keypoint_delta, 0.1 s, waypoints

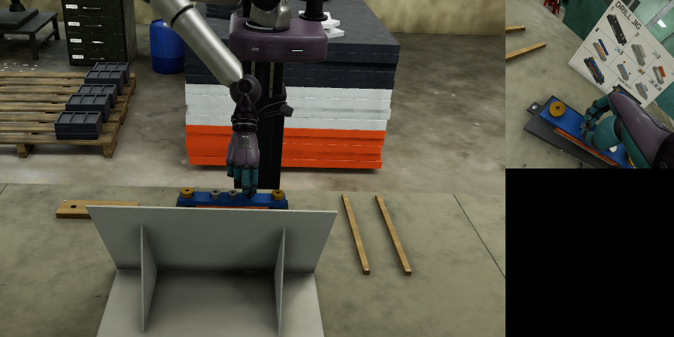R 16 689 1115, 0 100 0, 1 0 -100, 12, tips 15 33 124, 23 60 125, 5 59 125, -10 43 56, -22 42 51. Base. Camera 771, 2 49 87, 100 -4 0

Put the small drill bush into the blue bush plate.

R500502500500500489500500512t501512497i499495499m500494497r500499500l501499501 B500500500
